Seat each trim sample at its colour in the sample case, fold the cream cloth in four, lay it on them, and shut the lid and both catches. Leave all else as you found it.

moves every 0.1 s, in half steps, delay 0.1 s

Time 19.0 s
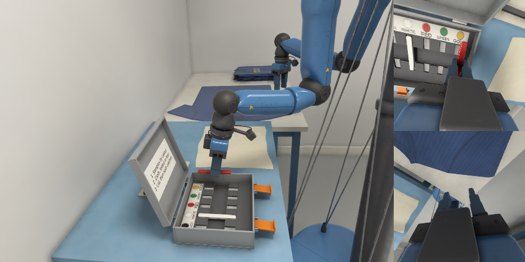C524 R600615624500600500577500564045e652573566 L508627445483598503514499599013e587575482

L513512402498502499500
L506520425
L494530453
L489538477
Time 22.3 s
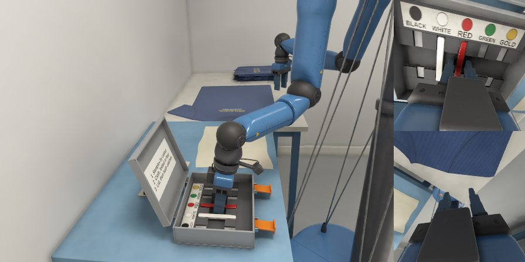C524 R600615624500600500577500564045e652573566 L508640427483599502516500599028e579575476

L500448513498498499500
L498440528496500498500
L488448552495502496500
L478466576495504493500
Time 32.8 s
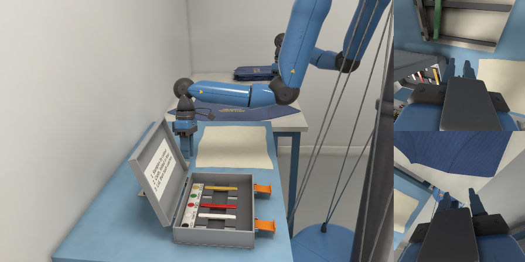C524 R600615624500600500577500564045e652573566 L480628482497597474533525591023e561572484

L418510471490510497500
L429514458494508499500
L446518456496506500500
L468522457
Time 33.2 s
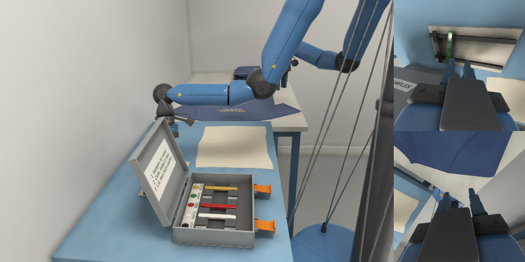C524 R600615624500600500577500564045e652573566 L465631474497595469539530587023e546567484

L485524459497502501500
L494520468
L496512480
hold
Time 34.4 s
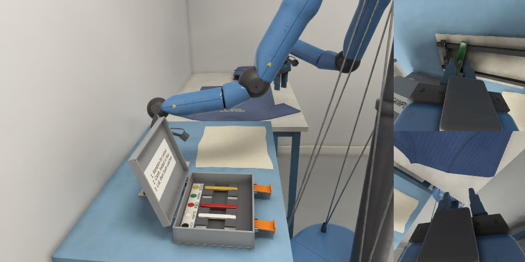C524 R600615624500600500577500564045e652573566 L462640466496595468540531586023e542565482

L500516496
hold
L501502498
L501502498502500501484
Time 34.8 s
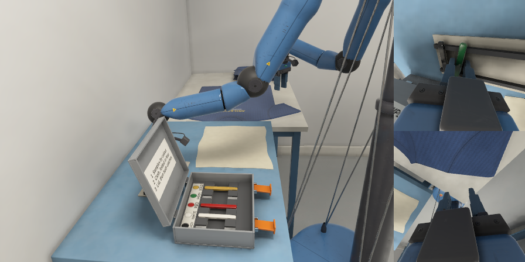C524 R600615624500600500577500564045e652573566 L462642466496595468540531586023e541565482

hold
hold
hold
L500500500
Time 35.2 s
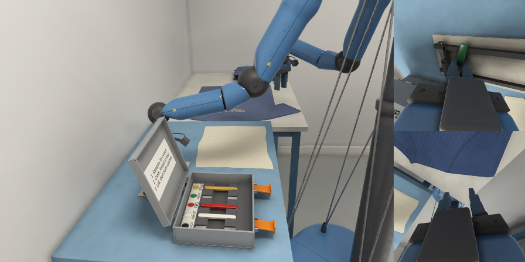C524 R600615624500600500577500564045e652573566 L462642465496595468540531587013e541565482

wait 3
L501496503
L500492504
L502486510
L505478518504500497500
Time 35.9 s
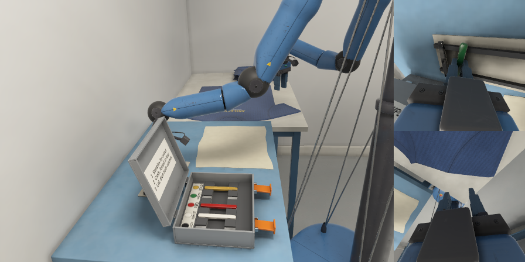C524 R600615624500600500577500564045e652573566 L462641467496595468540531587013e542565482

L507474539512500495500
L511472563521500490500
L519470574527500486500
L527470571529498485500
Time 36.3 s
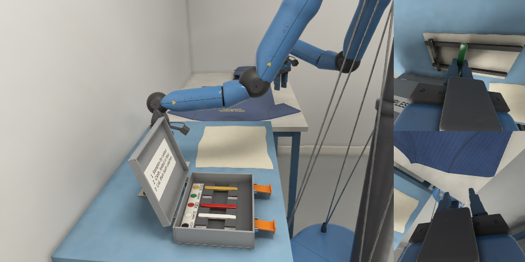C524 R600615624500600500577500564045e652573566 L465635479502598481541516590013e543565484

L549476546523496489500
L570480517514492494500
L591486482505490498500
L606488456498488499500
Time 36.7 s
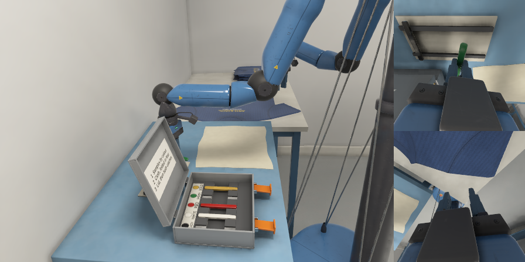C524 R600615624500600500577500564045e652573566 L479630483507599493537504593013e555570482

L611490441494486499500
L605490436493486501500
L588494425493486501500
L569496414491486500500
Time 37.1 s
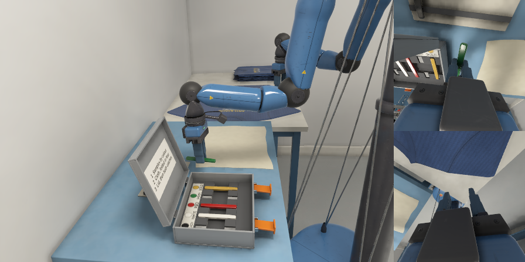C524 R600615624500600500577500564045e652573566 L501628469507599490528508596013e576575480

L549498401491486500500
L531500392492488503500
L517506397493488501500
L506516411493490501500
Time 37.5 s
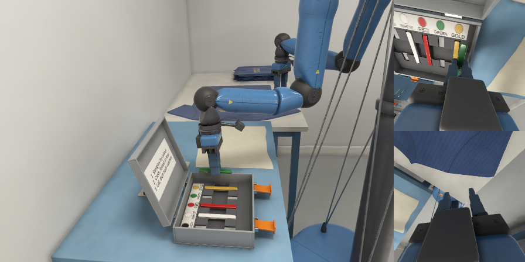C524 R600615624500600500577500564045e652573566 L509628448507599486518512598013e581575479

L500530437
L499538462496498500500
L497532479
L498522490
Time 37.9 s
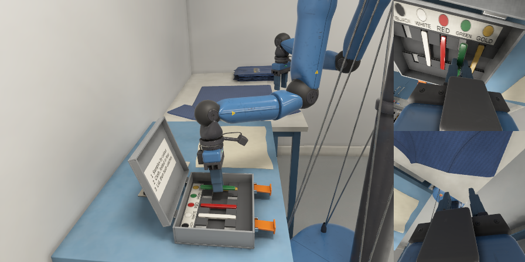C524 R600615624500600500577500564045e652573566 L508635438508598484516515598013e578575478

L500512496
L501504498
L500502500
hold
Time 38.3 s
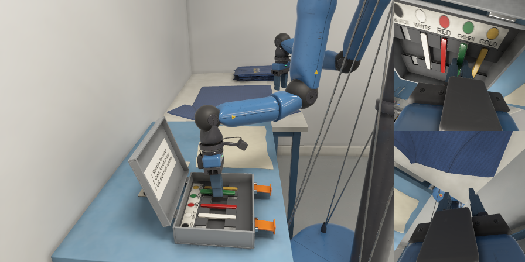C524 R600615624500600500577500564045e652573566 L508637438508598483516515598013e578575478

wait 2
L503502499
L505506498
L507510499
L507512499
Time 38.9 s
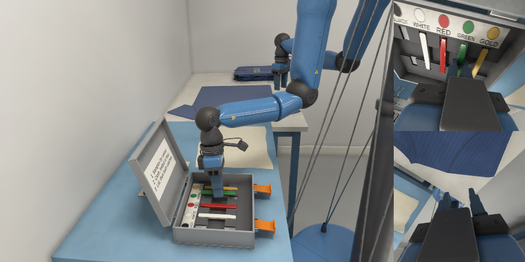C524 R600615624500600500577500564045e652573566 L509638438508598484516515598013e578575478

L505514498
L503514499
L500510500
L500506500
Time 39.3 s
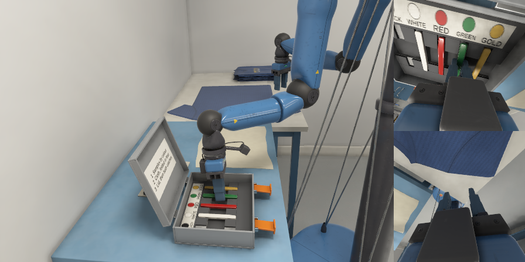C524 R600615624500600500577500564045e652573566 L510641438508598483516515598013e579575478

L500506500
hold
hold
L500502500502500501510
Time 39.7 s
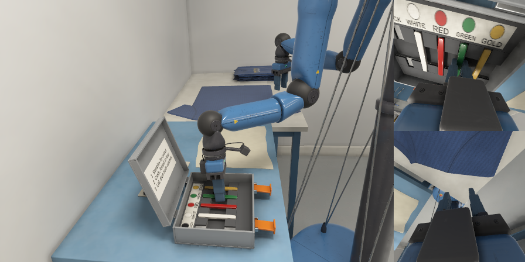C524 R600615624500600500577500564045e652573566 L510641438507598483516516598013e579575478

L500500500
L500500500501500498500
hold
hold
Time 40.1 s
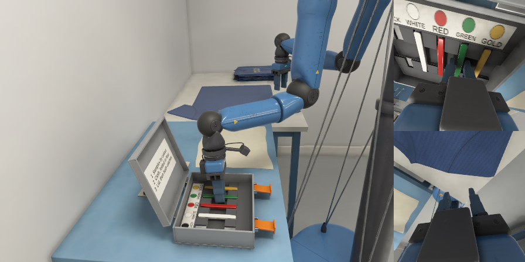C524 R600615624500600500577500564045e652573566 L510641438508598484516515598023e579575478

L502496501
L502482501
L499466502
L497450512497500501500
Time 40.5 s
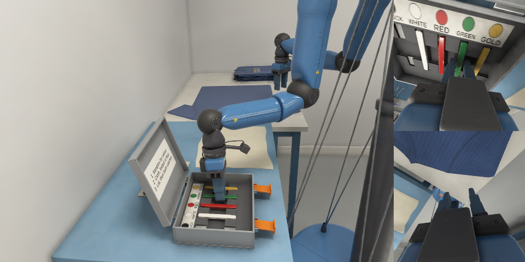C524 R600615624500600500577500564045e652573566 L510637438508598484516515598023e579575478

L494444526
L488454552495500502500
L483470576490502502500
L477486598486502502500
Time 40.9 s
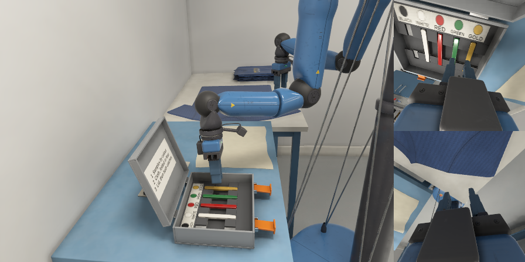C524 R600615624500600500577500564045e652573566 L507627449506598479516520597023e581575480

L470496610486502502500
L459500602486502502500
L442502585486502502500
L423504562487502505500
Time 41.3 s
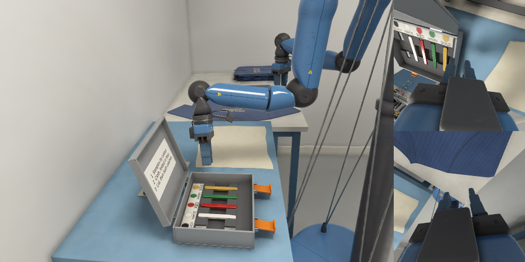C524 R600615624500600500577500564045e652573566 L498627470504594467517532593023e575575481

L407506539487504505500
L392506516486504502500
L384506501486502502500
L397508487489502504500
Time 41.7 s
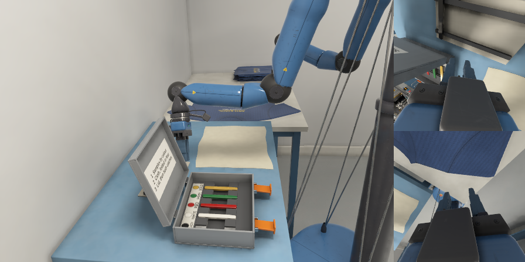C524 R600615624500600500577500564045e652573566 L476628475502590456518543589023e553570486

L418512476492502503500
L445516462495502502500
L468518451
L486518446
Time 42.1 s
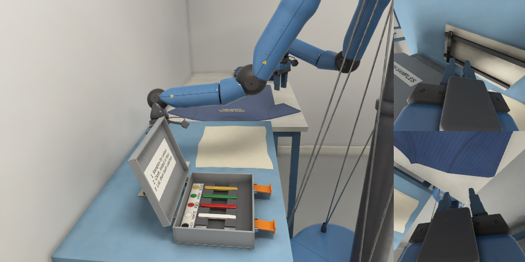C524 R600615624500600500577500564045e652573566 L462632468501588452519547586023e539564486

L493518450
L494514462499500502500
L495508478
L498504490
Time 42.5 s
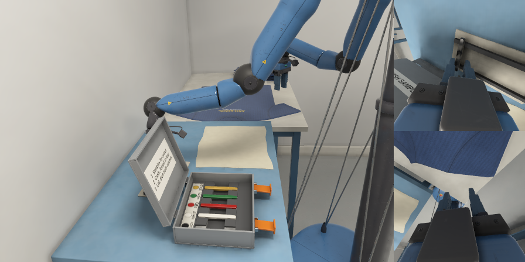C524 R600615624500600500577500564045e652573566 L461635459500588452518547586023e538563483

hold
hold
hold
hold
L499504497
